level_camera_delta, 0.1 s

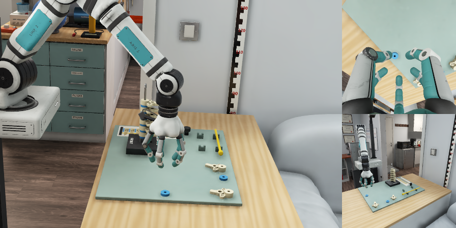R 20 677 1411, -1 100 1, 100 1 1, 59, tips 0 -38 147, 35 -11 146, 22 30 147, -22 30 146, -35 -11 146. Base. Camera 802, 2 35 94, 100 -6 0

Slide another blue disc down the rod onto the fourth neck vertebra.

R506545476499500499500t500500500i500500500m500500500r500500500l500500500
